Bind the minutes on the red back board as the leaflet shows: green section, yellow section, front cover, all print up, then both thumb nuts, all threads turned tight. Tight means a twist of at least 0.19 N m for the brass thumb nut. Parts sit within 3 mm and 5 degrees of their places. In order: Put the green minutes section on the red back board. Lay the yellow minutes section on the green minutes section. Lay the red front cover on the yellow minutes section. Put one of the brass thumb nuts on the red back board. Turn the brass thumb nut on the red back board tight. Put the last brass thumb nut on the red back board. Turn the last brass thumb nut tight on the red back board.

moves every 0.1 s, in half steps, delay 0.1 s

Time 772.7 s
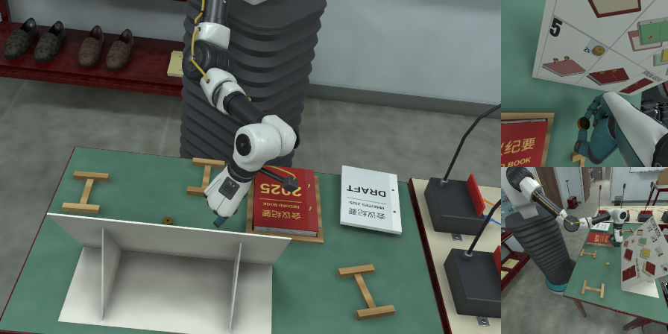C542 R516732470504582558453552429010t517529606i518564607m506545564r490542557l478541552e495682535

R542486525518440475500
R542488525516440476500
R541490523513440476500
R542492522511440475500
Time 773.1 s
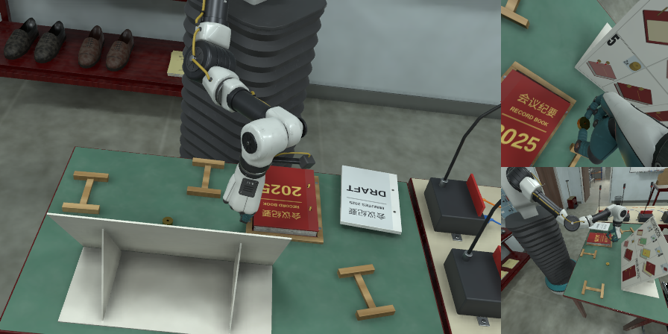C542 R524730475491575566495566425010t517529606i518564607m506545564r490542557l478541552e496682535

R539492522509440474500
R538494520506442474500
R538494520504440473500
R540496519502440472500
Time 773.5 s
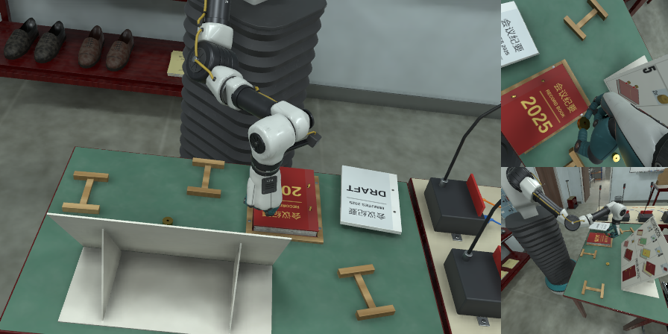C542 R531728479476574562538566436010t517529606i518564607m506545564r490542557l478541552e498682535

R538498517502440472500
R537502516500440472500
R537502516497442471500
R539504515495442470500
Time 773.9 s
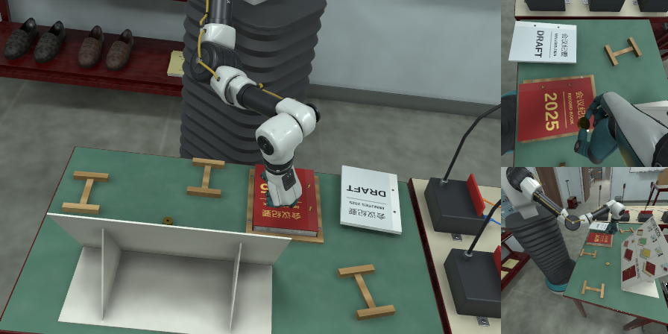C542 R539728481467580550574555460010t517529606i518564607m506545564r490542557l478541552e500683536

R539506515494442468500
R539508515491442468500
R540508513490444469500
R542510512489444468500
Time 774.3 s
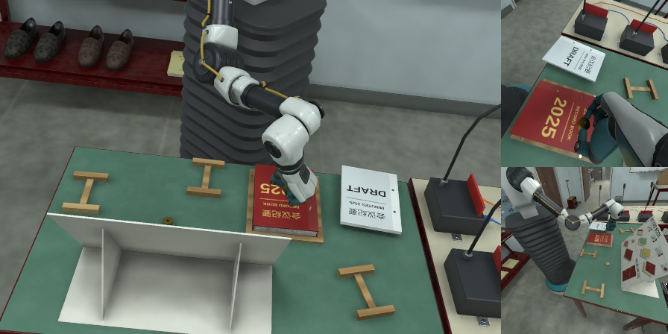C542 R547730483469590532594535493010t517529606i518564607m506545564r490542557l478541552e502683536

R542512512487444466500
R542514512487446466500
R542518512484446466500
R542520512483448467500
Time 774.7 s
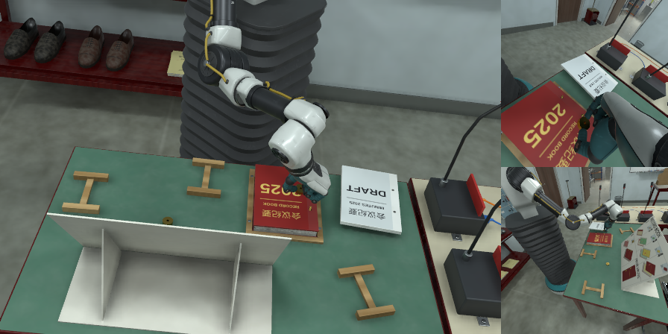C542 R556733484483598513595513529010t517529606i518564607m506545564r490542557l478541552e505684537

R540522511483452467500
R532518507487464475500
R521514506491476484500
R510506505495488491500
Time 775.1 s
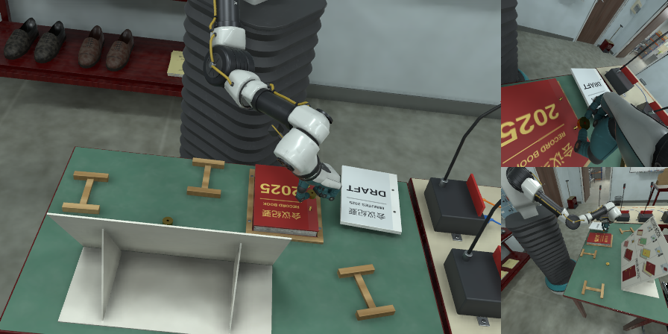C542 R563737485498600501585501553010t517529606i518564607m506545564r490542557l478541552e508685538

hold
hold
R500502500
hold
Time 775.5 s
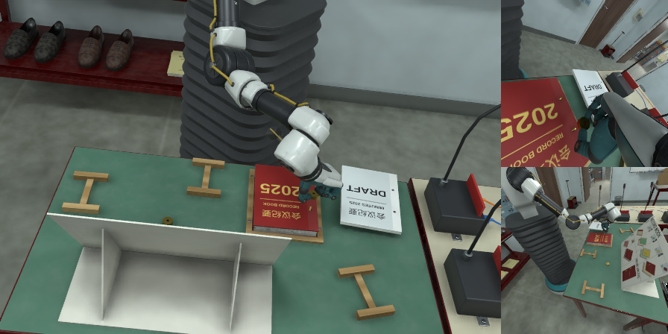C542 R563737485500600500584500554010t517529606i518564607m506545564r490542557l478541552e507685538

R501500502
hold
hold
hold
R501508502t501503499i501493497r500501500
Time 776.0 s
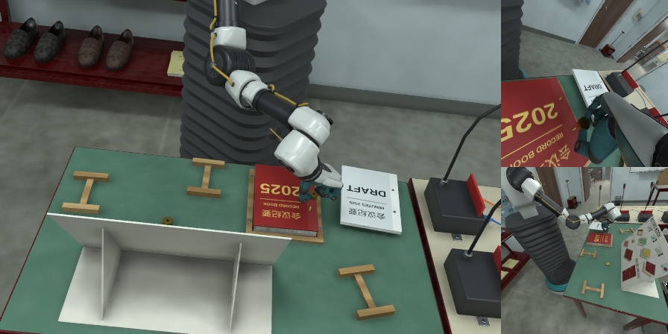C542 R563737485500600500584500554010t517529606i518564607m506545564r490542557l478541552e508685538

R500518500t501504499m500500499r500501499l500500499
R500528500
R500534500r500501499
R501530502498500501500
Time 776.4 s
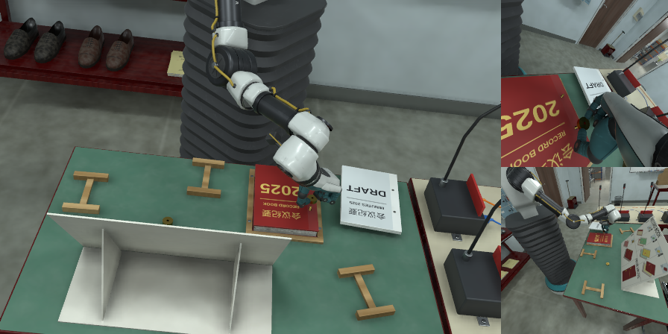C542 R563742485500600500584500554010t518529607i518564607m506545563r490543556l478541551e509685538

R501524502
R501516502
R500514500
R501510502
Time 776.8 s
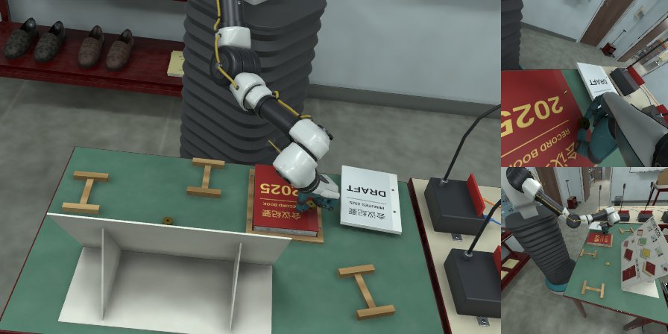C542 R563746485500600500584500554010t518529607i518564607m506545563r490543556l478541551e511684539

R500508503
R500504503
hold
hold
R498502501500528500500
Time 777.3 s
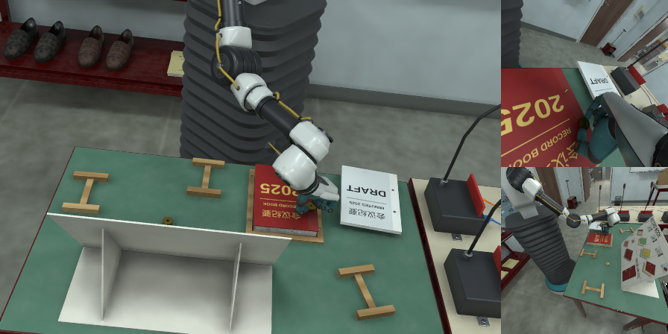C542 R564747485500600500584500554010t518529607i518563607m506545563r490543556l478541551e512684539

R498502501500558500500
R496502501500582500500
R494502502500594500500
R494502502500602500500
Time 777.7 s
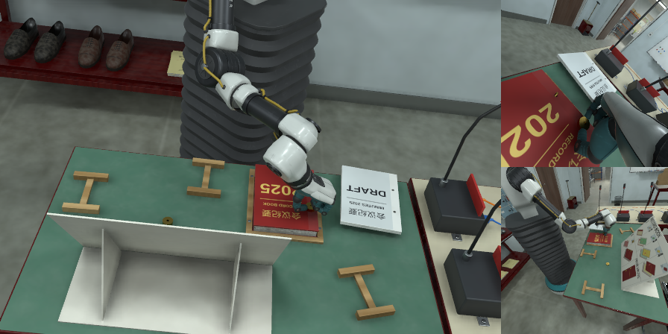C542 R563747484499600500600501505010t518529606i518564607m506545563r490543556l478541551e498692547

R495504504500602500500
R497504505499604498500
R497502505497602500500
R497502505498604501500
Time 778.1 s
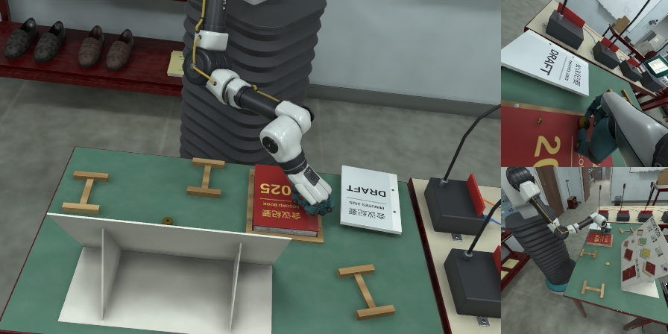C542 R562747484500600501579501439010t518529606i518564607m506545563r490543556l478541551e495700562

R497504505500606500500
R498504507498606501500
R499502508498612501500
R501502507498616501500
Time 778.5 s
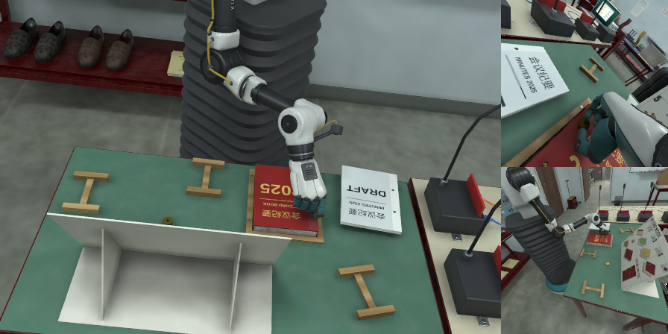C542 R561747485501600501515501401010t518529606i518564607m506545563r490543556l478541551e509703573

R501502507500618503500
R504502507500618503500
R505502506500620503500
R505502506498618501500
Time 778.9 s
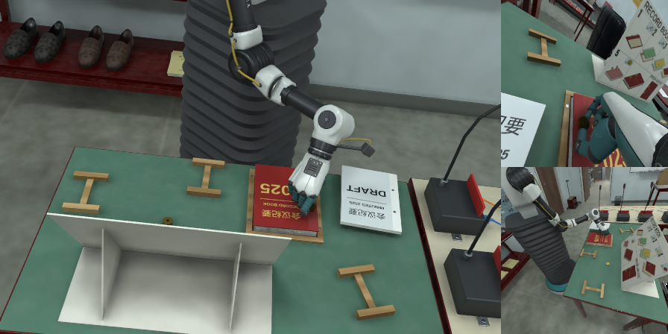C542 R561747486501600500437501422010t517529606i518564607m506545563r490543556l478541551e527698569

R507502505500616500500
R505502503501612502500t500503499i501495498
R504502502501598502500t500501499i500498499
R504502502501582502500t500499500i500501500
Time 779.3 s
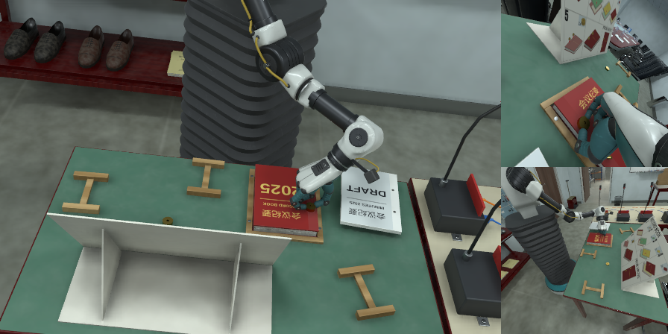C542 R562747487501600499401501488010t517529606i518564607m506545563r490543556l478541551e542684555

R501500502501552502500t501497500i500503500
Rt500495501i499504500
R500498500500506500500
R500500503t500498500m500500501
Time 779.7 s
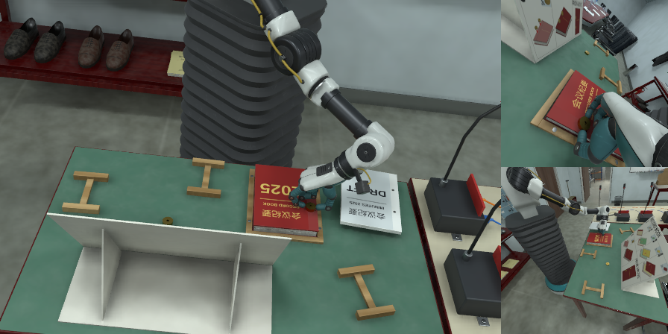C542 R563747487500600500401500511016t517525607i517568607m506545563r490543556l478541551e547675549

Rm500499505r500500503l501499504
Rm500498507r500498506l500499503
R501500502500490500500m500499507r500499504l501498506
R500500500500464500500m500500506r500497504
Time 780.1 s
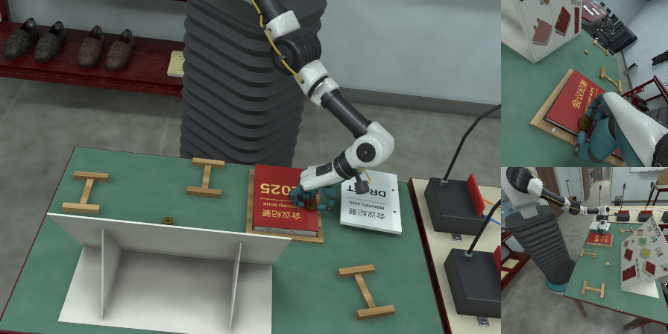C542 R563747487500600499400500509016t517525606i517568607m506543570r490542561l478540555e546676549

R498502501500434500500r500498504l501499504
R497502503500410500500
R497502503500396500500r500500502
R497502503500386500500m500500501r500501501l500500501
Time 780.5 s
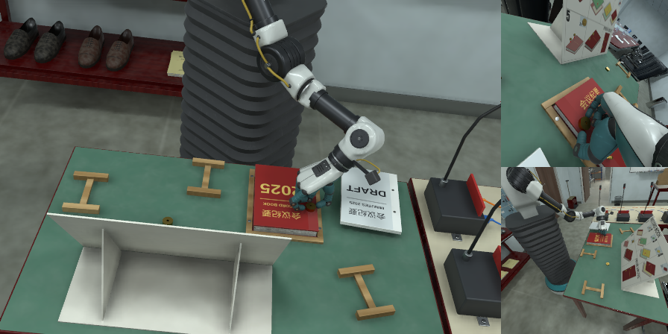C542 R562747487501600501412501453016t517525606i517568607m506543573r490540565l479539559e536691562

R497500500499384498500r500501501
R497500497497384500500
R499500496497382500500i500501500
R500502497499382498500
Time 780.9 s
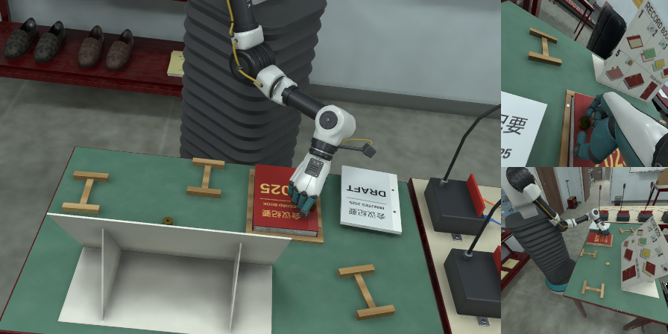C542 R562747486499600501475501403016t517525606i517569607m506543574r490540566l479539560e519701573

R502502499499384498500
R503502497500386497500
R503500497500392497500
R503500497500394497500i500500501
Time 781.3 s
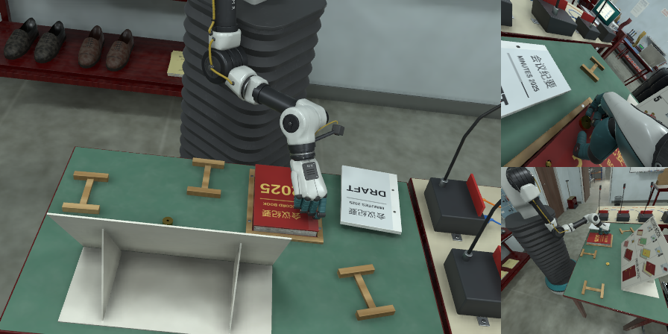C542 R562747486499600500551501414017t517525606i517569607m506543574r490540566l479539560e501702570

R504500499500396497500
R506500500502398499500
R506502500502398499500
R504502499503398497500t500505500i500495500
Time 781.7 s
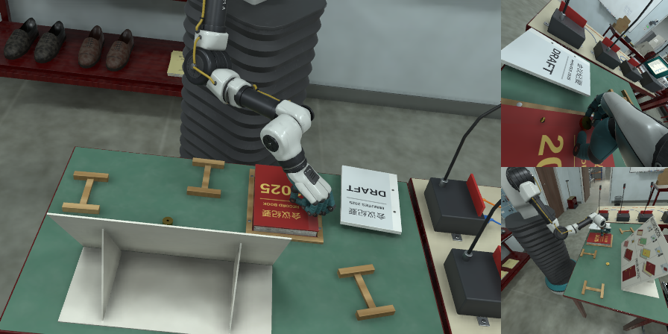C542 R562747485498600499596501471017t517525606i517569608m506543574r490540566l479539560e494697556

R503502500504398499500
R504500502504400499500i500501500
R503500503502412499500t500498500i500499499
R503498503502436499500t500500499i501495498m500500499l500500499
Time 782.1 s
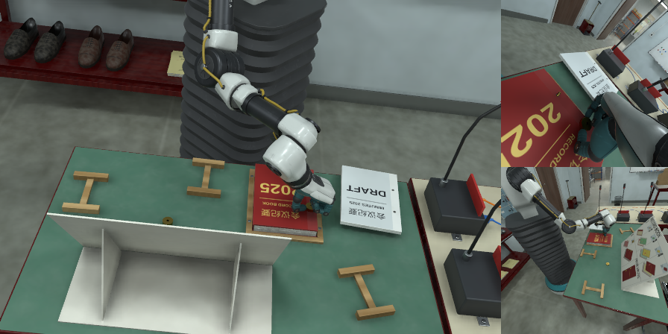C542 R563748485499600499593501537014t517528607i517570608m506543574r490540566l479539560e505688542

R500498503502488499500t500502498i502492497m500500497r500500497l501500497
R498500501503542500500t500505498i502491496
R494500502500580500500m500500497r500500497l501501497
R494500502500596500500i501492497m500500497r500500497l501500497
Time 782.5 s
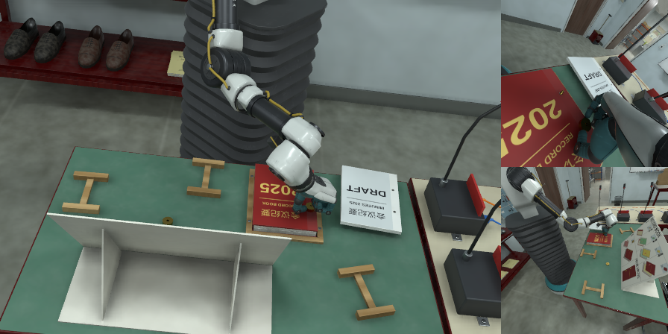C542 R563748485499600500598501522013t517527606i518567607m506543571r490540563l479539557e501690545

R495500504500602500500i501493498m500500497r500500497l500500498
R498500501500604500500m500500497r500500497l500500498
R498500501499604498500t501504499i500495498m500500497r500500497l500500498
R498500501499604498500m500500497l500501498
